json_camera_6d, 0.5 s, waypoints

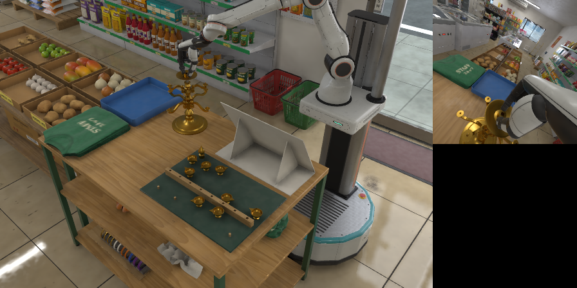R -140 -339 1962, -11 84 53, -74 -43 52, 7, tips 21 47 177, 22 85 178, 10 64 89, -14 61 80, -31 60 72. Base. Camera 2041, -1 -79 -61
{"arm": {"position": [-0.140, -0.339, 1.962], "rotation": [-0.666, 0.331, -0.668, -0.737, -0.430, 0.522], "gripper": 0.007, "thumb": [0.021, 0.047, 0.177], "index": [0.022, 0.085, 0.178], "middle": [0.010, 0.064, 0.089], "ring": [-0.014, 0.061, 0.080], "little": [-0.031, 0.060, 0.072]}, "base": [0.000, 0.000, 0.000]}

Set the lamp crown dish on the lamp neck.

{"arm": {"position": [-0.140, -0.332, 1.970], "rotation": [-0.667, 0.314, -0.675, -0.736, -0.415, 0.534], "gripper": 0.000, "thumb": [0.023, 0.061, 0.172], "index": [0.025, 0.070, 0.174], "middle": [0.010, 0.064, 0.089], "ring": [-0.015, 0.061, 0.080], "little": [-0.030, 0.059, 0.073]}, "base": [0.000, 0.000, 0.000]}
